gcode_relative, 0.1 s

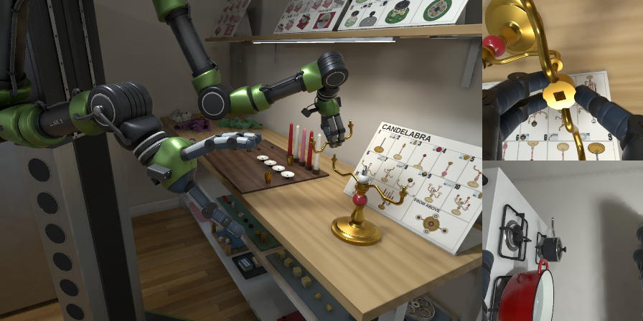R 437 -285 342, 97 -18 -14, 14 -2 99, 126, tips 0 -75 146, 12 74 147, -12 74 147. L 588 298 250, 24 2 -97, -40 91 -8, 20, tips 0 18 144, 12 -18 146, -12 -20 146. Base. Camera 536 -670 535, -23 91 -36, 97 25 0

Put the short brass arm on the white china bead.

T2 G91 G1 X15.9 Y-18.2 Z0.3 A-0.2 B1.9 C-1.7 S5.6
